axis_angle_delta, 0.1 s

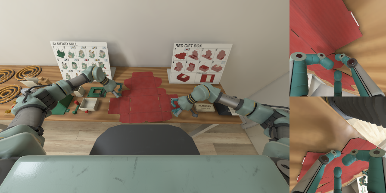R 398 -199 13, 0 44 -90, -6 90 44, 10, tips 0 1 147, 17 9 109, -16 9 109. L 535 190 13, -1 -44 -90, 8 89 -44, 9, tips 0 0 147, 16 -9 109, -17 -9 109. Base. Head 0 55. Camera 95 0 617, 57 0 -82, 0 -100 0

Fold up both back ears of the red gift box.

right position: 1.9 -0.8 -0.2; rotation: -0.75 -0.53 -0.39 0.2; gripper: 1.5; thumb: 0.0 -1.0 0.5; index: 0.0 0.0 0.0; middle: 0.0 0.0 0.0
left position: 3.7 -1.6 -0.3; rotation: 0.98 -0.20 0.07 0.2; gripper: 1.3; thumb: 0.0 0.6 0.3; index: 0.0 0.0 0.0; middle: 0.0 0.0 0.0
base: 0.0 0.0 0.0
